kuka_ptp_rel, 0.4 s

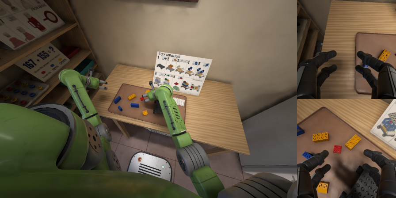R joints -32 -19 79 46 31 -83 102, 538 131 102, 43 42 -80, 70 -72 0, 77, tips 18 -47 147, 18 46 146, -18 46 146, -18 -46 147. L joints 46 -16 68 73 65 -121 97, 488 478 172, 58 3 -82, 4 -100 0, 45, tips 18 31 147, 18 -30 147, -18 -30 147, -18 30 147. Torso joints 679. Base. Head 15 56. Camera 101 20 715, 54 15 -83, 26 -96 0

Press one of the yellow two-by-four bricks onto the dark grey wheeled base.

R: PTP_REL {A1 -8.78, A2 13.89, A3 -9.89, A4 -9.08, A5 -6.02, A6 7.88, A7 2.06}
R: GRIP(76.9)
L: PTP_REL {A1 -0.06, A2 0.02, A3 0.06, A4 -0.07, A5 0.02, A6 -0.08, A7 0.15}
L: GRIP(44.7)
